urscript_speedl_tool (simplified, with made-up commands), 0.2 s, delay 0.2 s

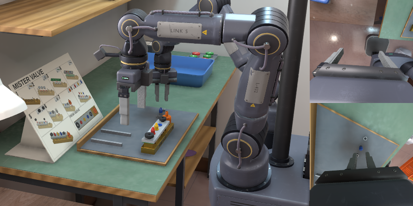R 42 742 1967, 0 100 0, 98 0 20, 26. L -45 496 1215, 0 100 0, 31 0 95, 110. Base. Camera 1630, 1 36 93, 100 -2 0

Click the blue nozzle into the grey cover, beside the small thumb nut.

right: speedl(in_tool([-0.002, -0.004, -0.001, 0.00, 0.00, 0.00]), a=5)
right: rq_move(194)
left: speedl(in_tool([0.000, 0.000, 0.000, 0.00, 0.00, 0.00]), a=5)
left: rq_move(0)
set_base([0.000, 0.000, 0.00])
